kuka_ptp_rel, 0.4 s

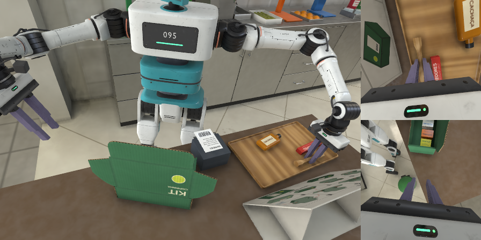R joints 78 51 -57 76 -83 105 -62, 518 -300 1026, -4 36 -93, 100 -2 -5, 37. L joints 66 97 -92 86 -85 65 -73, 293 633 819, 0 0 -100, -86 -50 0, 14. Torso joints 371. Base. Camera 924 121 1502, -74 -5 -67, -13 99 6

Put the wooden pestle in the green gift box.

R: PTP_REL {A1 0.02, A2 -0.05, A3 -0.02, A4 -0.05, A5 -0.02, A6 0.01, A7 0.00}
L: PTP_REL {A1 1.97, A2 2.93, A3 5.98, A4 2.60, A5 -0.79, A6 7.91, A7 0.33}
L: GRIP(0.3)
